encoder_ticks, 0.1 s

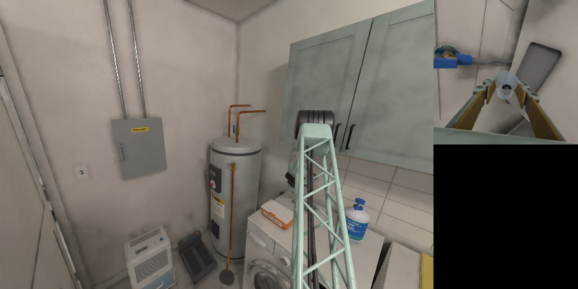R joints 61 52 95 43 -18 62, 482 -979 96, 15 -73 -67, -10 66 -74, 55. Torso joints 148. Base. Camera 55 155 775, 78 -57 -28, -59 -81 0
2747,2640,3126,2534,1839,2754,55,148,0,0,2048

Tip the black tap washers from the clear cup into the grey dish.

2749,2640,3129,2505,1837,2795,47,148,0,0,2048
